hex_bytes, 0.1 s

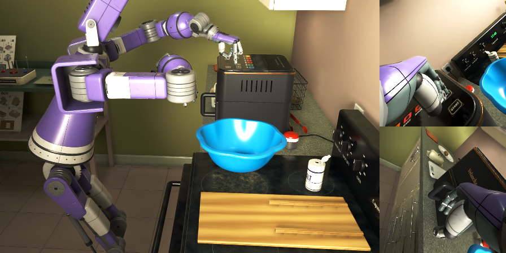R -6 535 1443, 20 98 -2, 54 -9 83, 37, tips 15 21 124, 24 72 125, 7 73 125, -10 40 66. L 187 368 1463, 34 93 -15, -85 37 38, 0, tips 21 -44 80, 17 -48 125, 6 -44 74, -10 -40 66. Base. Camera 693, 0 41 91, 100 0 0

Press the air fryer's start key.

8008008008008008009E68008008008008008008008008008008008008258607EF800800800FFF800800800800800800800800800800800800800800800
